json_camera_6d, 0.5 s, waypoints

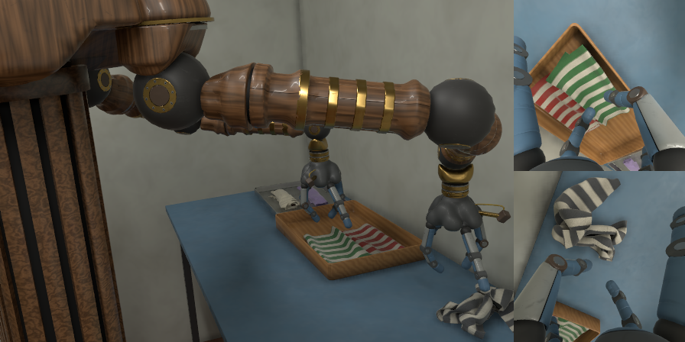R 476 226 1275, 8 96 27, -99 10 -8, 44, tips 0 -32 178, 146 0 157, 0 32 178, -146 0 158. L 209 137 1642, 11 95 28, -92 20 -33, 30, tips 0 25 179, 146 0 158, 0 -25 179, -146 0 157. Base. Camera 725, -8 -96 -26
{"right": {"position": [0.476, 0.226, 1.275], "rotation": [0.104, 0.264, -0.959, -0.992, 0.102, -0.080], "gripper": 0.044, "thumb": [0.000, -0.032, 0.178], "index": [0.146, 0.000, 0.157], "middle": [0.000, 0.032, 0.178], "ring": [-0.146, 0.000, 0.158]}, "left": {"position": [0.209, 0.137, 1.642], "rotation": [0.373, 0.220, -0.901, -0.922, 0.200, -0.332], "gripper": 0.030, "thumb": [0.000, 0.025, 0.179], "index": [0.146, 0.000, 0.158], "middle": [0.000, -0.025, 0.179], "ring": [-0.146, 0.000, 0.157]}, "base": [0.000, 0.000, 0.000]}

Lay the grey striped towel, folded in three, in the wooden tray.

{"right": {"position": [0.527, 0.252, 1.208], "rotation": [-0.037, 0.265, -0.964, -0.996, 0.067, 0.056], "gripper": 0.044, "thumb": [0.000, -0.032, 0.178], "index": [0.146, 0.000, 0.157], "middle": [0.000, 0.032, 0.178], "ring": [-0.146, 0.000, 0.158]}, "left": {"position": [0.209, 0.137, 1.642], "rotation": [0.373, 0.220, -0.901, -0.922, 0.200, -0.332], "gripper": 0.031, "thumb": [0.000, 0.025, 0.179], "index": [0.146, 0.000, 0.158], "middle": [0.000, -0.025, 0.179], "ring": [-0.146, 0.000, 0.157]}, "base": [0.000, 0.000, 0.000]}
